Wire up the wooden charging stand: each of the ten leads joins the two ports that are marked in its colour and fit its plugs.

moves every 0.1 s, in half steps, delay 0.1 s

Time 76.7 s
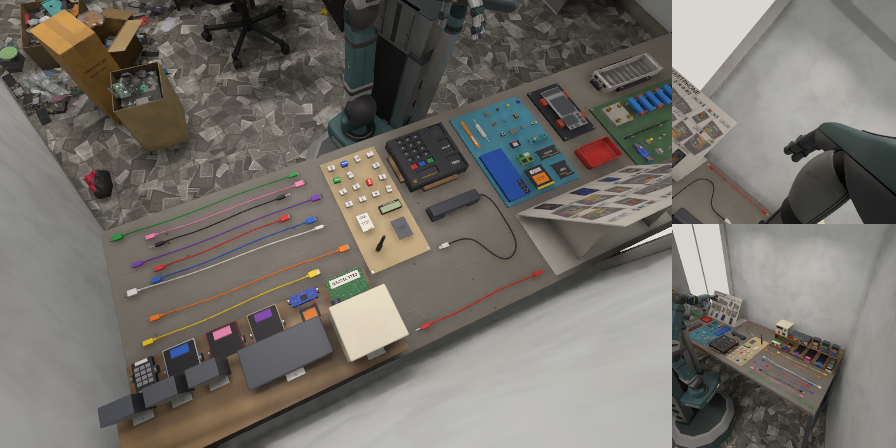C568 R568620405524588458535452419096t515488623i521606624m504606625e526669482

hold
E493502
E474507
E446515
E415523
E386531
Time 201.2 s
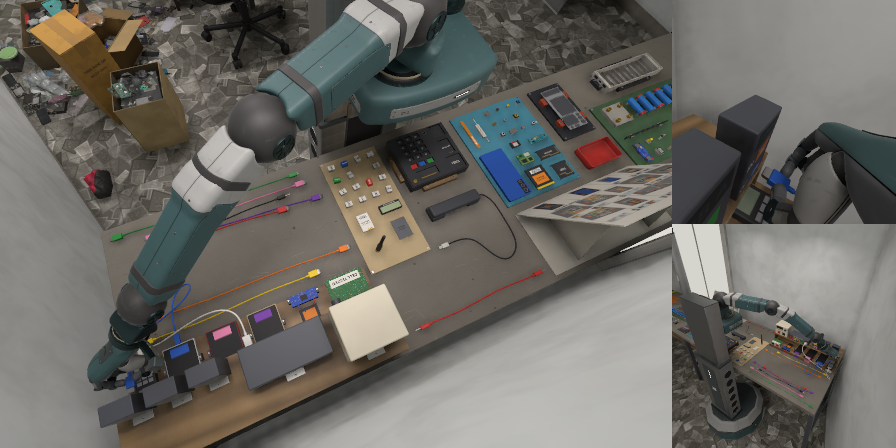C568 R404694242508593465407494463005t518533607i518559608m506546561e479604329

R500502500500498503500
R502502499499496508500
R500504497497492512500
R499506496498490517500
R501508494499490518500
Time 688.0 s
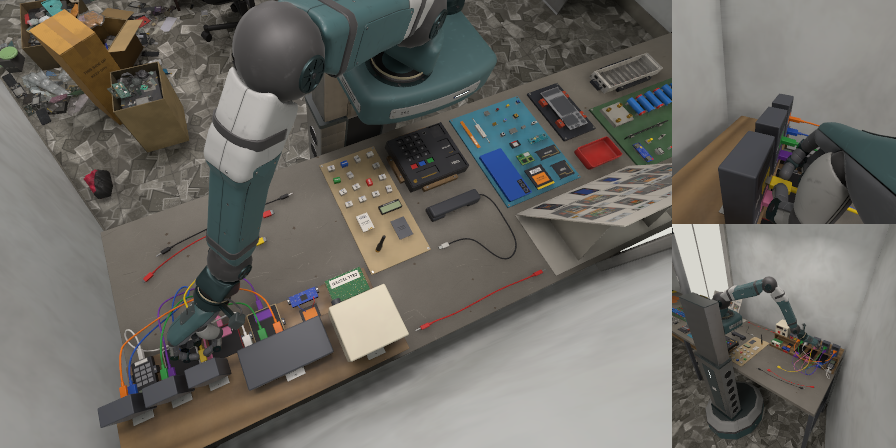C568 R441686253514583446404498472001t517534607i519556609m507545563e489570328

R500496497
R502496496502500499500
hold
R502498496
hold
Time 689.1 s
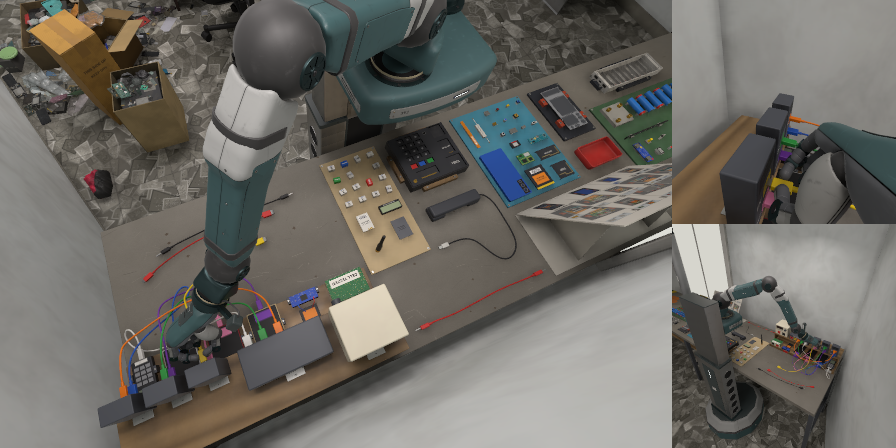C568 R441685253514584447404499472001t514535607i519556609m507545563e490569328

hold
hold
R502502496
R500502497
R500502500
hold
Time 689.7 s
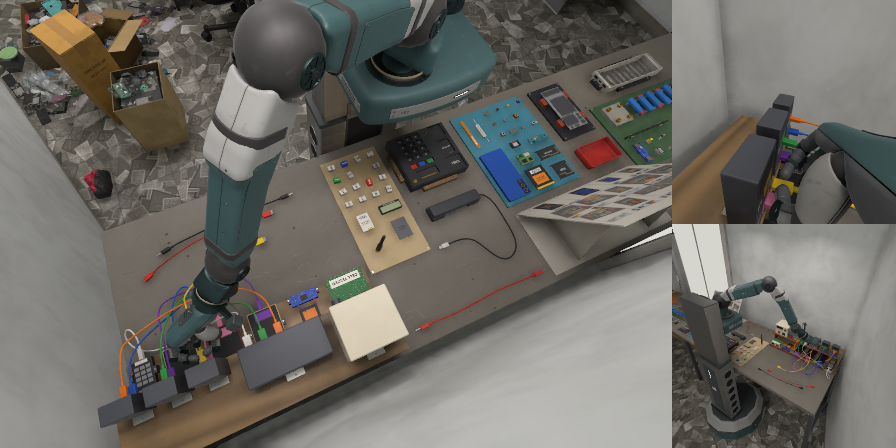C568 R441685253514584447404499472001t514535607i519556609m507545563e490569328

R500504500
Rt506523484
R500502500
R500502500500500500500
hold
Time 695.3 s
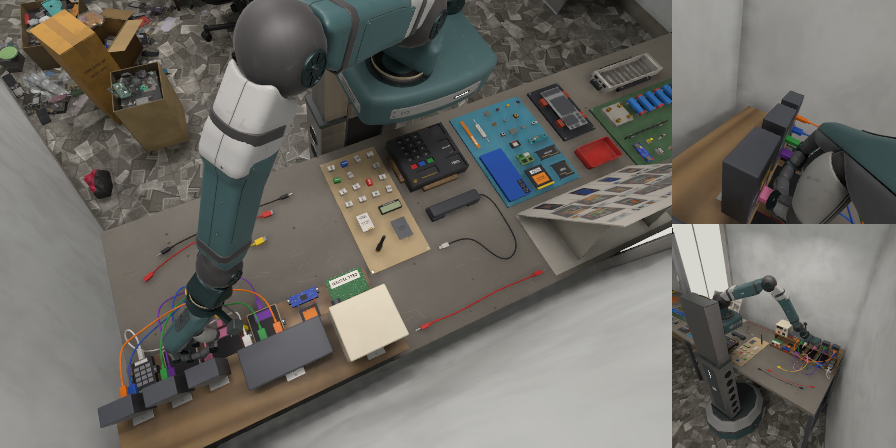C568 R441686254516590460407499462000t520540605i520550606m507545563e490568329

Rt501521485
R499494506501498502500t501520486i504483487
R498476521506494505500t500510493i502493494m500500502
R497460540512492506500t498496499i499508500m500499507
R495452556516490508500t497487500i498516501
R494456569517488510500t498487501i498516502
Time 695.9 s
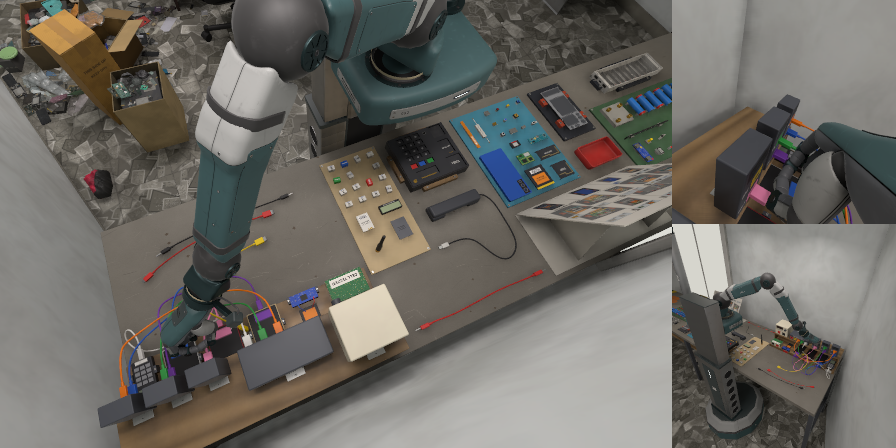C568 R440680260514593466409498458000t519540605i519553606m507544567e490559334

R503468578519488508500t499490502
R511480582519488508500i500504501m499500505
R519492578518486507500i500501500
R520500570516488505500i500499500
R518504557514490505500t500501500
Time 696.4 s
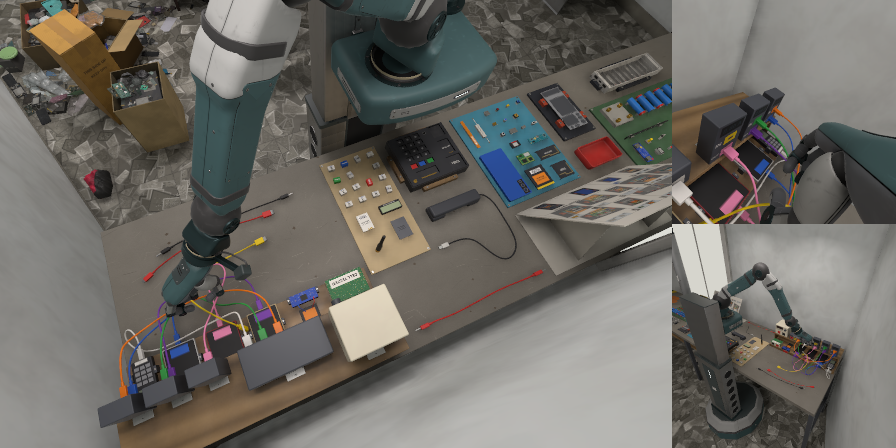C568 R443674281509598483415499447012t518528607i518567608m506543574e492548343

R514504542510492503500
R507502522
hold
hold
R491510494504492505500t500502500i500497500
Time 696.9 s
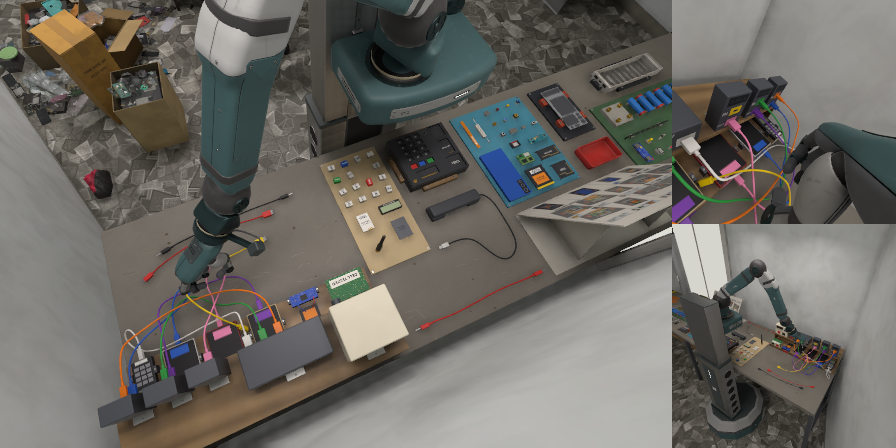C568 R445675289508599489417500444011t518529606i518566608m506543574e493546345

R484522489509486508500t500502499i500498499m500500499
R479530486510482510500t500509496i501491496m500500497
R476532485511480512500t500503498i501497498m500500499
R474534485512478513500t501509496i502491496m500500498
R474536485512478513500t500498501i500500501m500500502
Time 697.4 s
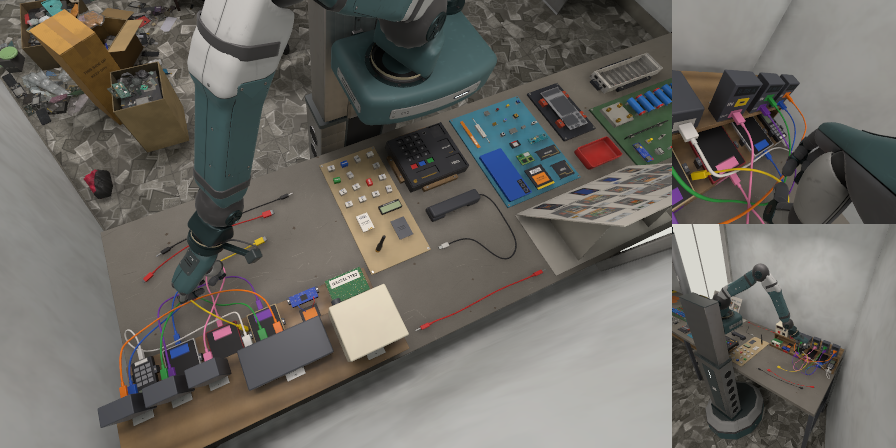C568 R440681286501600498427499432002t518535604i519560606m506543572e488554340

R476534485511478512500t501504499i501494499m500500499
R479530486511480512500t499495503i498506503m500500502
R480526487510482510500i499505502
R484520489506486508500
R492512496504492505500
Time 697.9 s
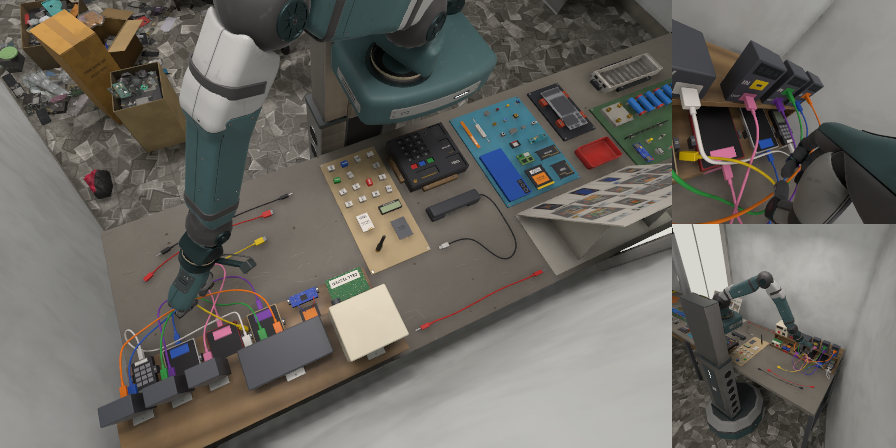C568 R433690283490599508441500419004t518533606i518562607m506543574e485562337

hold
R500500500
hold
R499502498
R495516494
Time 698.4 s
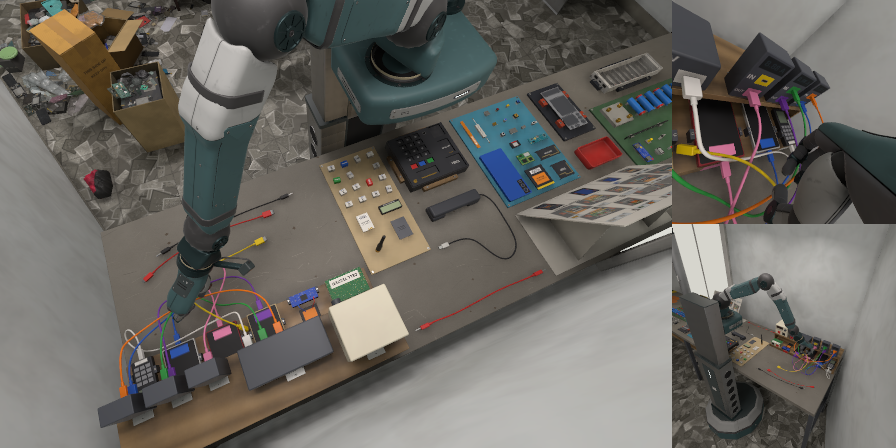C568 R432691282489599508443500418006t518532606i518563607m506543574e484563337

R492530489
R493532490
R496526495
R499514498
hold
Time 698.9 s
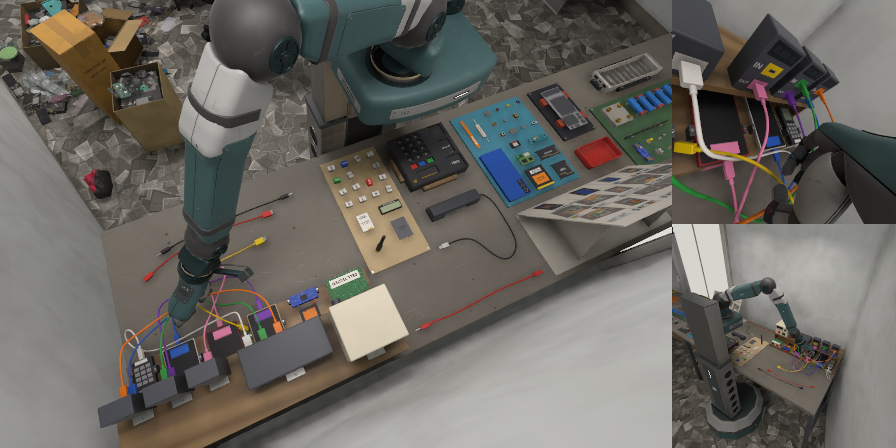C568 R431698281489599508443501418006t518532606i518563607m506543574e482570334

hold
hold
hold
R501502502t500505500i500496500
R501504502
hold
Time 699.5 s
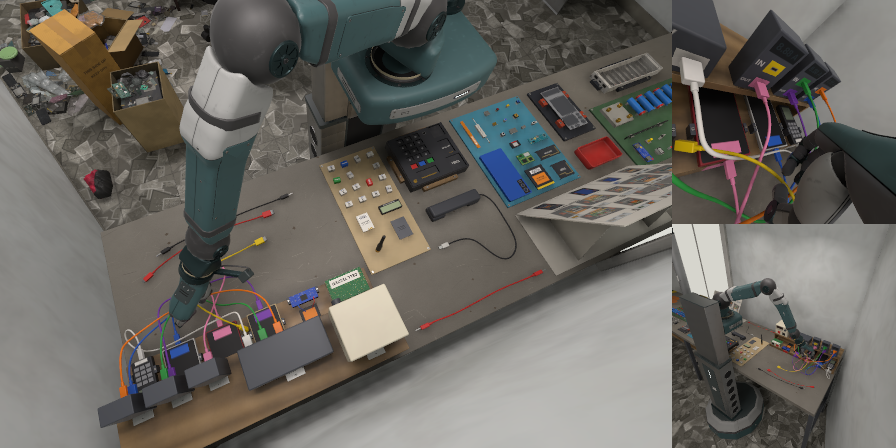C568 R431698281489599508443500418001t517535606i518560608m506543574e482570334

Ri500496500
Ri500496500
R502500499t500496500i501496500
Ri501496500
R500498500i501496500
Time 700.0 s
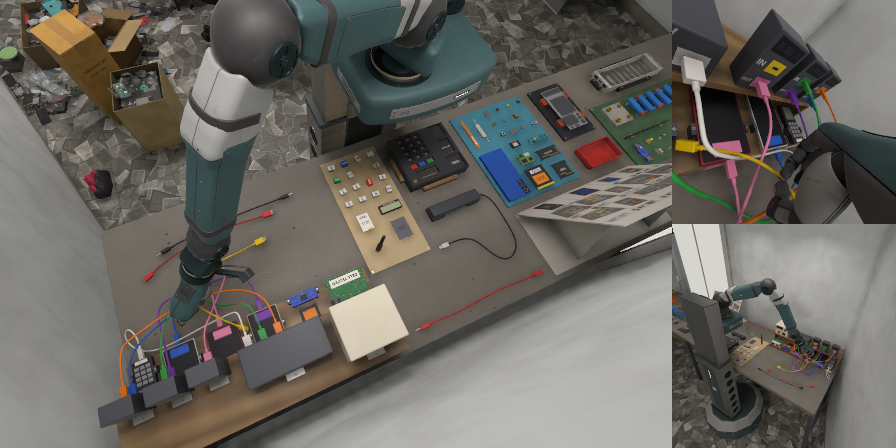C568 R431698280489599508443500418000t518535606i519556608m506543574e482570334

R497482502500502500500i500496500
R492462503499504498500i500495499
R489442506499506498500i500495499
R484428515498508497500i501495499
R472424533498514497500t500502499i500499499
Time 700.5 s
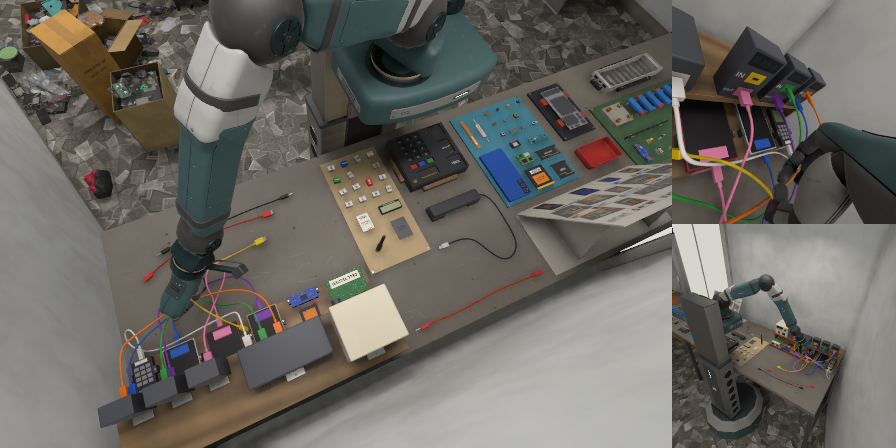C568 R429687282490599507440500420000t517533606i519549607m506543574e484561338

R461428552498518497500t501506498i501497498m500501498
R450448567498522497500t501511496i501495496m500500497
R446472581496524495500t501511495i501493495m500500497
R445496586498526497500t501508497i501495497m500500497
R446512585498524497500t500504499i500499499m500500497
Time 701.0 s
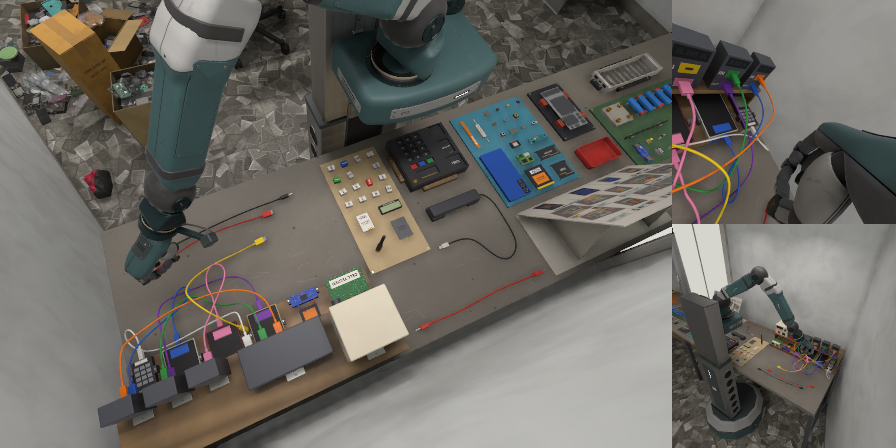C568 R416675300495600505424500434000t518538605i520548606m506543571e481552350

R452516576498522497500t500501500i500502500m500500497
R461514564499518498500m500500497
R477508540500510500500i500501500
hold
R498500504i500499500
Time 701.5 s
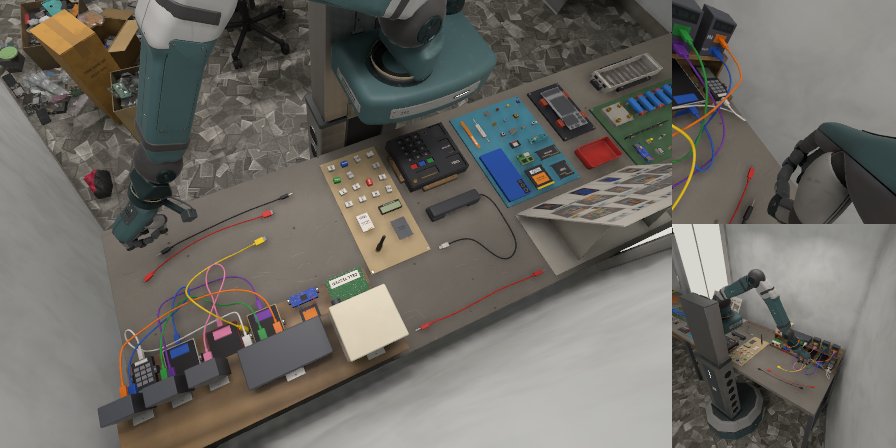C568 R408678313498600504417500445000t517538605i520551607m506544567e477554355

Rt500502499i500497499m500500501
Rt501506497i501494497
Rt501507497i501493496m500501498
R508500487500496500500t501505497i501496497m500500498
R520500463501490502500t500500499i499502499m500500502
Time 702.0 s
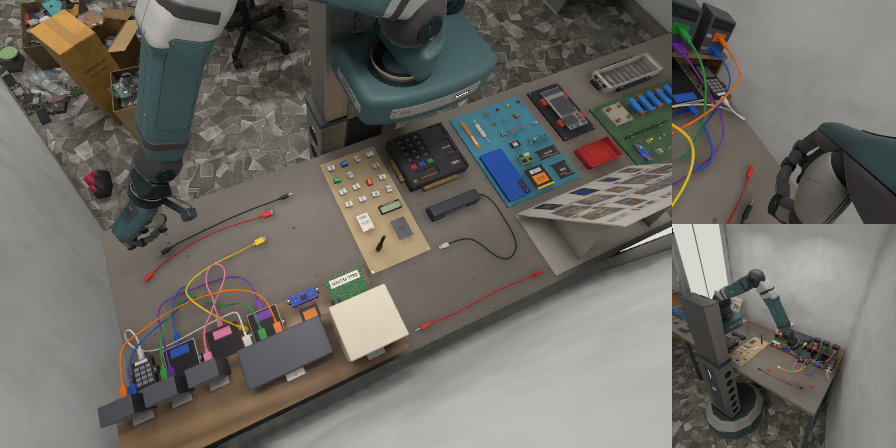C568 R409678312497600505417500444000t517539605i521549606m506544566e477554355

R532500439502482503500t500494502i498511501m500500506
R540500423502478503500t500492503i498514502m500500506
R544504415504476502500t500493501i498511501m500500506
R547512412505474504500i499506501m500500502
R545524416504476505500t500499499i499501500m500500502
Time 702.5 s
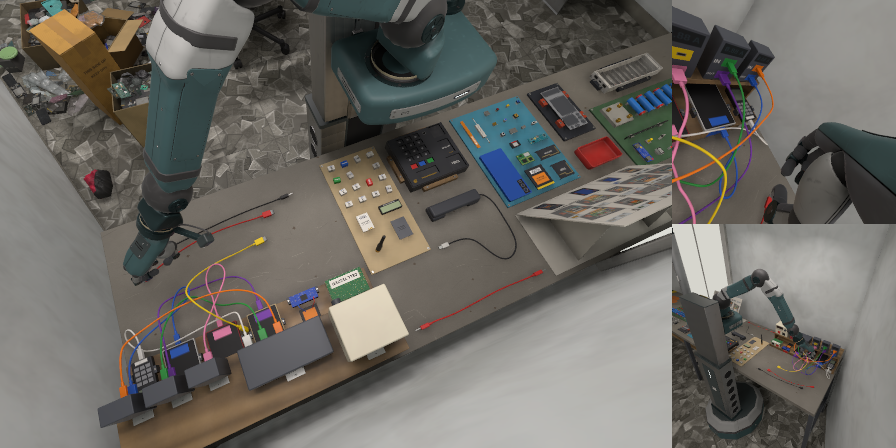C568 R419679293493600507430500428007t517532606i518563608m506543573e481556345

R542536426504478505500
R536542438502482503500
R530540450501486504500
R520528467500490503500
R509512486
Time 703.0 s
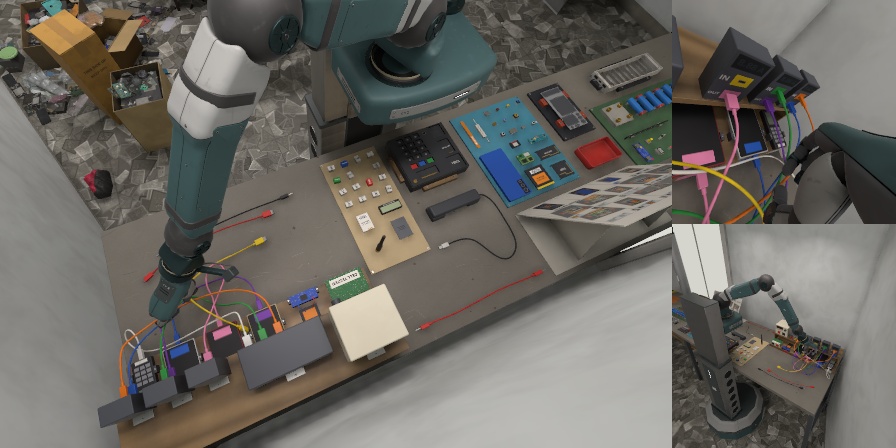C568 R427689278489599508443500418007t517531606i518563608m506543574e483565336

hold
R502500499500500500500
hold
R509510506
R522528519
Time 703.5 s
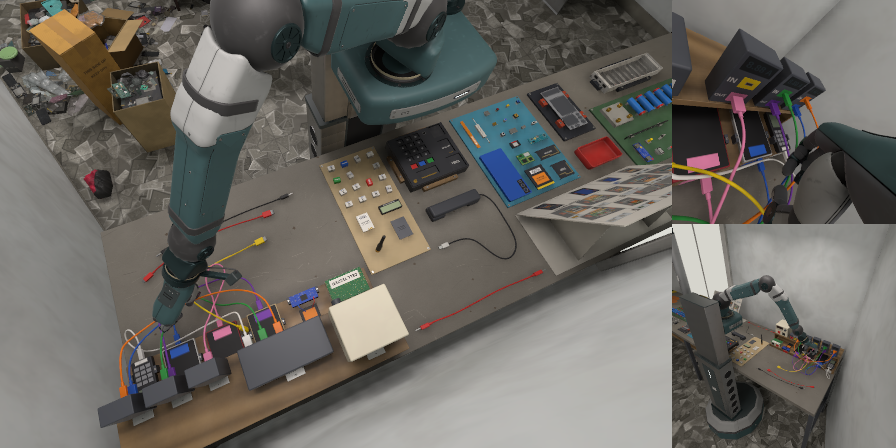C568 R428690278489599508443500418007t517531606i518563608m506543574e483566336

R523538520
R512540513
R505530506
R501514502
hold
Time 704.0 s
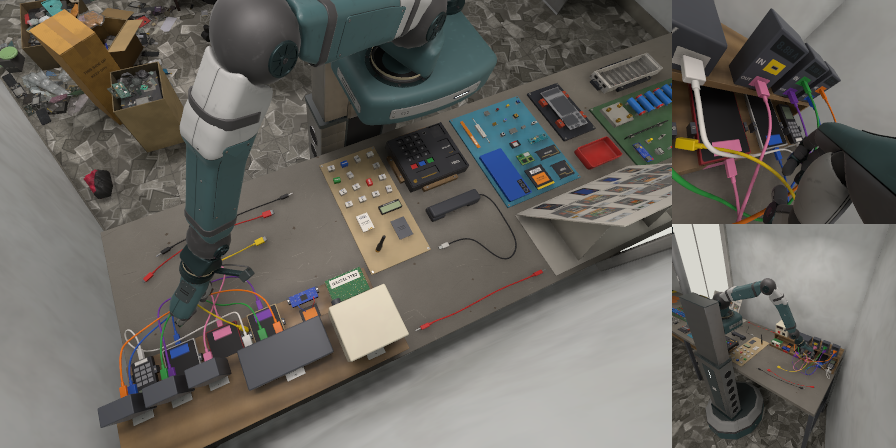C568 R431699281489599508443500418007t517531606i518563608m506543574e482570334

hold
hold
Rt500505500i500496500
hold
hold
Ri500496500
